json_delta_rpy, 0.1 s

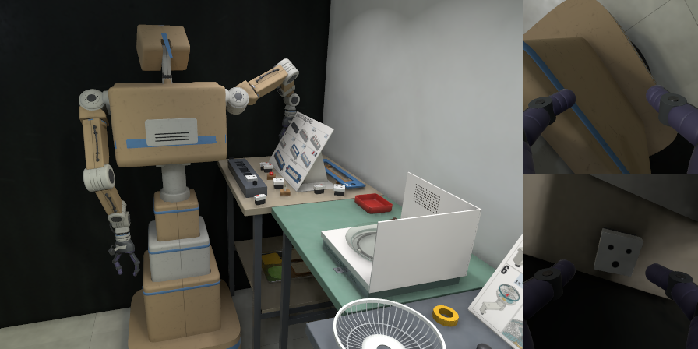R 298 -624 944, 0 4 -100, -32 95 3, 58, tips 0 -38 146, 0 37 147. L -55 225 508, -18 -2 -98, 53 84 -11, 58, tips 0 38 146, 0 -37 147. Base. Camera -1533 46 1454, 91 -26 -34, -27 -96 1

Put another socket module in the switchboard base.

{"right": {"position": {"x": 0.4, "y": -0.4, "z": 0.0}}, "left": {"grip": 0.47}}
